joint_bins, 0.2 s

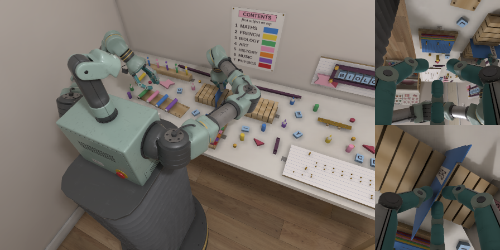R joints 78 22 -78 77 -147 105 -70, 636 -123 111, 24 0 -97, 0 -100 0, 15, tips 0 -16 147, 14 8 147, -14 8 147. L joints 67 45 -40 131 -115 110 83, 381 108 272, 6 -57 -82, 82 50 -29, 29, tips 0 23 147, 19 -11 147, -20 -11 147. Torso joints 366. Base. Camera -271 -497 996, 52 37 -77, 46 -88 -10

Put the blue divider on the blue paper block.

127 128 128 128 128 127 128 10 128 132 129 125 126 128 132 126 128 128 128 128 128 128 128 128 53 128 128 128 128 128 128 128 128 128 128 128 128 128
